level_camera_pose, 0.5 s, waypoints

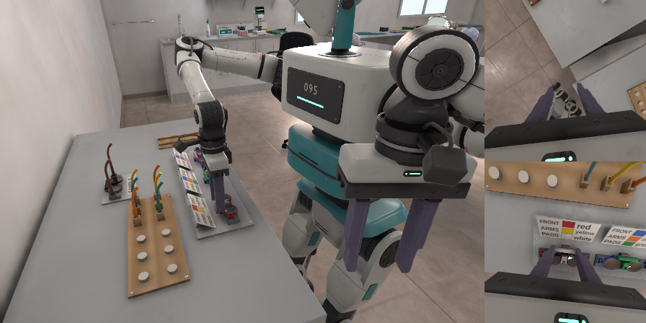R -84 493 666, 0 100 0, -30 0 95, 51. L 174 314 283, 0 100 0, -100 0 5, 60. Base. Camera 534, -2 48 88, 100 3 0
R479623416500600500470500595051 L543578321500600500400500505060 B500500500

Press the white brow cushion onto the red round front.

R479624416500600500470500595066 L543578320500600500400500506060
